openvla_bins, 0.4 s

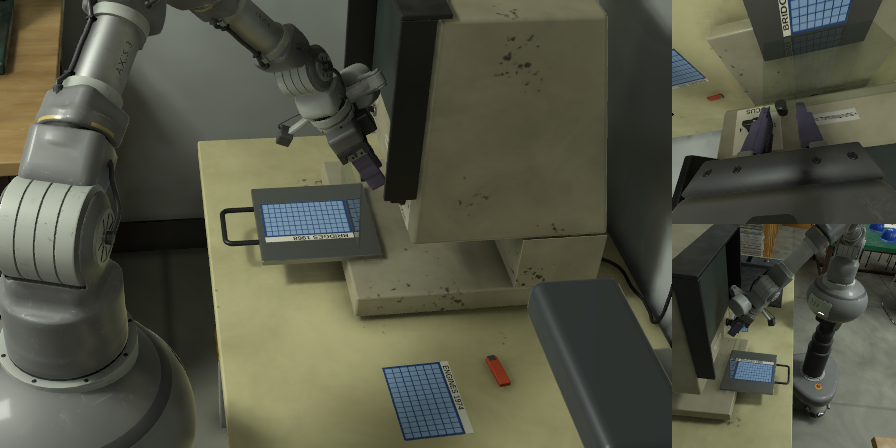R 60 -83 1778, 48 63 61, -16 -62 77, 35. Camera 1999, 5 -78 -62

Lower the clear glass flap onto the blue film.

128 128 128 128 128 128 32
